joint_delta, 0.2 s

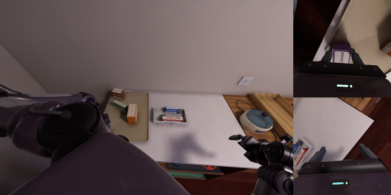R joints 10 -6 -5 107 -13 -92 24, 556 -126 198, 43 12 -90, -7 -98 -17, 110. L joints 86 126 -129 114 -50 -14 -36, 130 506 59, 0 0 -100, 95 -32 0, 57. Torso joints 846. Base. Head 47 47. Camera 107 61 736, 46 50 -73, 73 -68 0

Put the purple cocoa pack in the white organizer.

R500499501501500499499500 L493520532518473503502493 B500500500
